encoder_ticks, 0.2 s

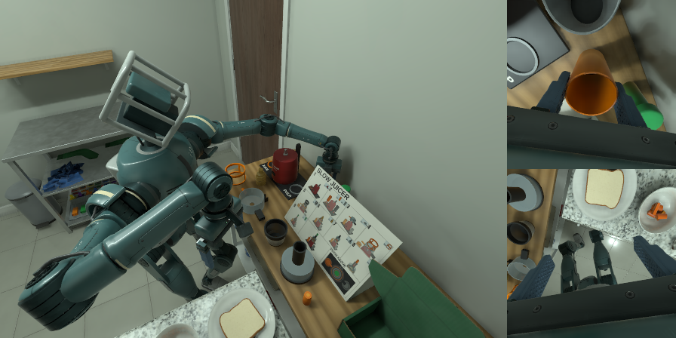R joints 130 47 -98 107 -58 103 -109, 379 -199 405, 0 0 -100, -17 -99 0, 110. L joints 79 50 -87 52 -92 81 -84, 559 460 97, 0 0 -100, 100 7 0, 58. Torso joints 418. Base. Camera 591 -490 939, -30 70 -65, 93 37 -4
3530,2588,933,3261,1392,3220,805,110,2945,2611,1059,2636,998,2973,1095,58,418,0,0,2048

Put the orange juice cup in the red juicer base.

3530,2588,933,3261,1392,3220,805,110,2945,2612,1059,2637,998,2973,1095,52,418,0,0,2048
